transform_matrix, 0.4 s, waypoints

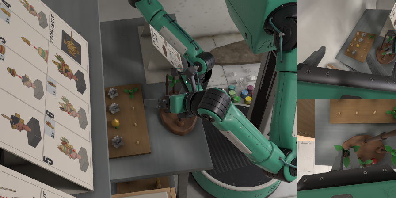R 397 98 201, 40 2 -92, 4 -100 0, 18. L 532 309 522, 48 -69 -55, -86 -25 -43, 110. Camera 728 1007 1467, -13 -60 -79, -96 27 -5
right matrix: 0.917 0.039 0.396 0.397 0.036 -0.999 0.016 0.098 0.396 0.000 -0.918 0.201; gripper: 0.018
left matrix: -0.161 -0.865 0.475 0.532 -0.682 -0.250 -0.687 0.309 0.713 -0.435 -0.550 0.522; gripper: 0.110

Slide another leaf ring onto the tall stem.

right matrix: 0.918 0.039 0.395 0.397 0.037 -0.999 0.014 0.099 0.395 0.001 -0.919 0.203; gripper: 0.032
left matrix: -0.162 -0.865 0.476 0.532 -0.683 -0.250 -0.687 0.309 0.713 -0.436 -0.550 0.522
